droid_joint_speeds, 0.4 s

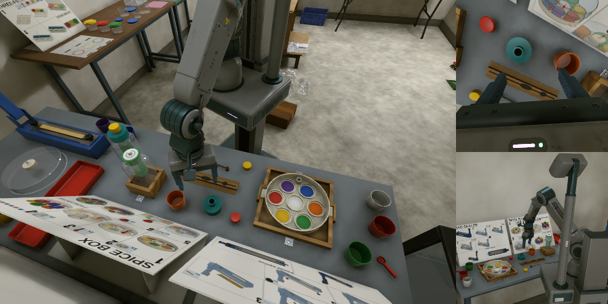R joints -59 37 -35 109 -146 -40 -50, 485 264 119, 6 5 -100, 80 -60 2, 85. Torso joints 538. Base. Camera 652 541 626, -47 -43 -77, -64 76 -4

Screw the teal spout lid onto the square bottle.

[-0.02, 0.26, 0.09, -0.19, 0.03, -0.08, 0.10, 0.22, 0.001, 0.000, 0.000, 0.000]
